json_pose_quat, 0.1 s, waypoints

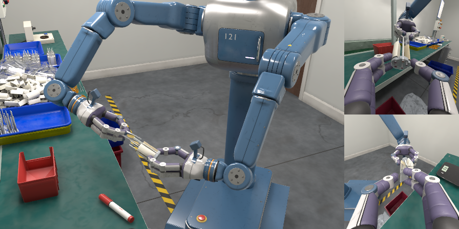R 605 -234 157, 1 93 -37, 100 1 6, 8, tips 0 -14 145, 12 11 147, -12 11 147. L 622 -117 111, 0 -100 0, -100 0 0, 35, tips 0 26 145, 12 -27 147, -12 -25 147. Camera 1336 231 668, -81 -34 -47, -39 92 0
{"right": {"position": [0.605, -0.234, 0.157], "rotation": [0.381, -0.569, -0.601, -0.412], "gripper": 0.008, "thumb": [0.000, -0.014, 0.145], "index": [0.012, 0.011, 0.147], "middle": [-0.012, 0.011, 0.147]}, "left": {"position": [0.622, -0.117, 0.111], "rotation": [0.502, 0.500, -0.500, 0.498], "gripper": 0.035, "thumb": [0.000, 0.026, 0.145], "index": [0.012, -0.027, 0.147], "middle": [-0.012, -0.025, 0.147]}}

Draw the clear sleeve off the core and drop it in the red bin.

{"right": {"position": [0.605, -0.253, 0.166], "rotation": [0.380, -0.571, -0.602, -0.409], "gripper": 0.000, "thumb": [0.000, -0.010, 0.144], "index": [0.012, 0.008, 0.145], "middle": [-0.012, 0.008, 0.146]}, "left": {"rotation": [0.501, 0.501, -0.499, 0.499], "gripper": 0.020, "thumb": [0.000, 0.019, 0.144], "index": [0.012, -0.021, 0.146], "middle": [-0.012, -0.021, 0.146]}}
